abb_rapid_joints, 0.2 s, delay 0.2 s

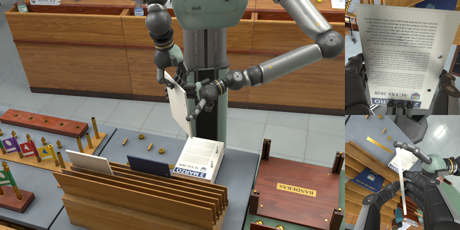R joints 125 40 -115 116 -70 29 51, 466 -160 432, -6 15 -99, -40 90 16, 4, tips 0 -12 144, 23 9 147, 0 10 146, -23 10 147. L joints 59 33 -105 114 21 -13 -37, 463 -153 335, 39 -91 -11, 92 39 0, 126, tips 0 83 140, 23 -80 143, 0 -80 143, -23 -80 143. Torso joints 888. Base. Camera 1560 -166 1165, -78 -1 -62, 4 100 -6
T_ROB_R: MoveAbsJ [125.5,40.3,-115.1,115.6,-69.7,29.0,51.4], vmax, fine, tool0;
T_ROB_R: g_MoveTo 4.1;
T_ROB_R: Set_thumb [0.0,-12.2,144.2];
T_ROB_R: Set_index [23.0,9.0,146.6];
T_ROB_R: Set_middle [0.0,9.5,146.1];
T_ROB_R: Set_ring [-23.0,9.8,146.9];
T_ROB_L: MoveAbsJ [58.6,33.4,-105.0,114.5,21.3,-12.6,-36.7], vmax, fine, tool0;
T_ROB_L: g_MoveTo 126.1;
T_ROB_L: Set_thumb [0.0,83.3,139.9];
T_ROB_L: Set_index [23.0,-80.3,142.9];
T_ROB_L: Set_middle [0.0,-79.9,142.7];
T_ROB_L: Set_ring [-23.0,-79.9,142.9];
Set_torso [888.4];
Set_base [0.0,0.0,0.0];

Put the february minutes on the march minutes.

T_ROB_R: MoveAbsJ [131.0,40.1,-117.9,113.3,-71.1,33.3,46.1], vmax, fine, tool0;
T_ROB_R: g_MoveTo 15.4;
T_ROB_R: Set_thumb [0.0,-19.6,144.3];
T_ROB_R: Set_index [23.0,17.4,146.6];
T_ROB_R: Set_middle [0.0,17.0,146.1];
T_ROB_R: Set_ring [-23.0,18.2,147.0];
T_ROB_L: MoveAbsJ [61.2,33.2,-105.1,117.3,13.4,-24.7,-27.6], vmax, fine, tool0;
T_ROB_L: Set_thumb [0.0,67.3,146.9];
T_ROB_L: Set_index [23.0,-71.2,146.8];
T_ROB_L: Set_middle [0.0,-69.9,146.7];
T_ROB_L: Set_ring [-23.0,-70.0,146.9];
Set_base [0.0,0.1,0.0];
